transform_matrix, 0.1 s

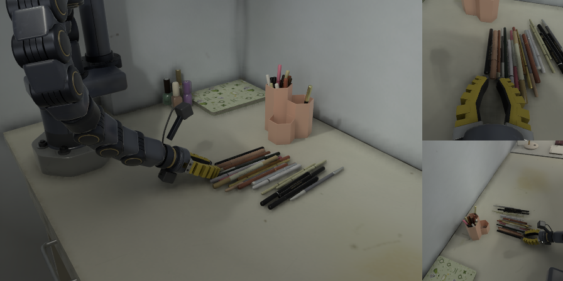R 227 197 16, 0 85 -53, 100 0 0, 14. Camera 913 -201 501, -76 45 -47, 53 85 -4
matrix: -0.003 1.000 0.003 0.227 0.527 -0.001 0.850 0.197 0.850 0.005 -0.527 0.016; gripper: 0.014

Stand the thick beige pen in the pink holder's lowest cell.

matrix: -0.003 1.000 0.004 0.227 0.527 -0.002 0.850 0.202 0.850 0.004 -0.527 0.016; gripper: 0.012
